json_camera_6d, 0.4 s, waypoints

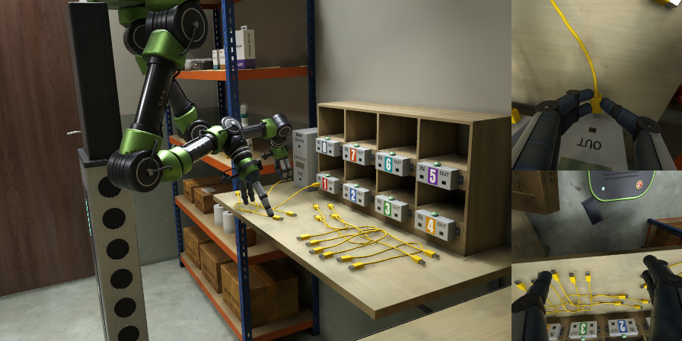R 9 104 1355, 28 90 33, -42 -19 89, 126, tips 0 -75 146, 12 74 147, -12 74 147. L 120 32 1906, 22 96 17, -42 -7 91, 9, tips 0 13 144, 12 -13 146, -12 -13 146. Base. Camera 1402, -5 -97 -23
{"right": {"position": [0.009, 0.104, 1.355], "rotation": [-0.862, 0.389, -0.325, -0.421, -0.195, 0.886], "gripper": 0.126, "thumb": [0.000, -0.075, 0.146], "index": [0.012, 0.074, 0.147], "middle": [-0.012, 0.074, 0.147]}, "left": {"position": [0.120, 0.032, 1.906], "rotation": [-0.883, 0.269, -0.385, -0.415, -0.066, 0.907], "gripper": 0.009, "thumb": [0.000, 0.013, 0.144], "index": [0.012, -0.013, 0.146], "middle": [-0.012, -0.013, 0.146]}, "base": [0.000, 0.000, 0.000]}

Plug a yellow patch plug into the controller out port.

{"right": {"position": [0.009, 0.104, 1.356], "rotation": [-0.862, 0.388, -0.325, -0.421, -0.194, 0.886], "gripper": 0.126, "thumb": [0.000, -0.075, 0.146], "index": [0.012, 0.074, 0.147], "middle": [-0.012, 0.074, 0.147]}, "left": {"position": [0.143, 0.035, 1.917], "rotation": [-0.920, 0.253, -0.298, -0.324, -0.068, 0.944], "gripper": 0.000, "thumb": [0.000, -0.011, 0.131], "index": [0.012, 0.007, 0.137], "middle": [-0.012, 0.006, 0.137]}, "base": [0.000, 0.000, 0.000]}
